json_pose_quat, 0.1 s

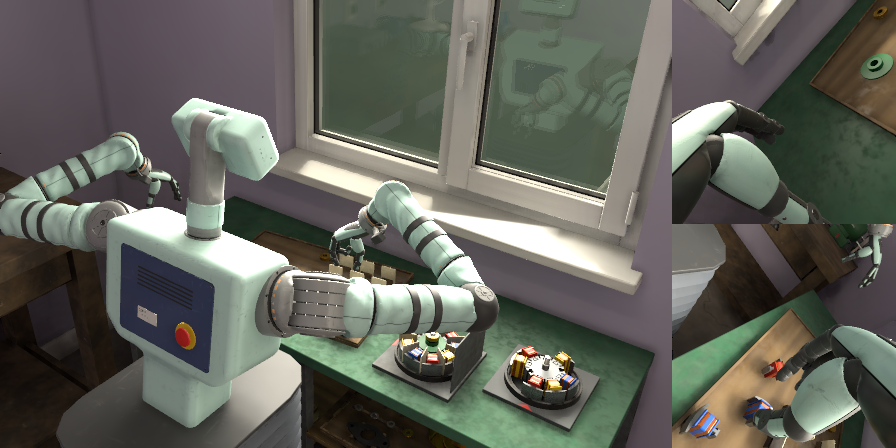R 403 -76 966, 0 0 -100, -19 98 0, 19, tips 12 17 104, 13 62 105, 5 36 62. L 356 458 969, 0 0 -100, -100 0 0, 81, tips 13 10 103, 18 -89 104, 3 -90 105. Base. Camera -662 -787 1782, 72 50 -49, 58 -82 1
{"right": {"position": [0.403, -0.076, 0.966], "rotation": [0.001, -0.094, 0.996, -0.002], "gripper": 0.019, "thumb": [0.012, 0.017, 0.104], "index": [0.013, 0.062, 0.105], "middle": [0.005, 0.036, 0.062]}, "left": {"position": [0.356, 0.458, 0.969], "rotation": [0.001, 0.707, -0.707, -0.001], "gripper": 0.081, "thumb": [0.013, 0.010, 0.103], "index": [0.018, -0.089, 0.104], "middle": [0.003, -0.090, 0.105]}, "base": [0.000, 0.000, 0.000]}

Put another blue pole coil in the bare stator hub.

{"right": {"position": [0.403, -0.077, 0.932], "middle": [0.005, 0.037, 0.062]}, "left": {"rotation": [0.000, 0.707, -0.707, -0.002]}}
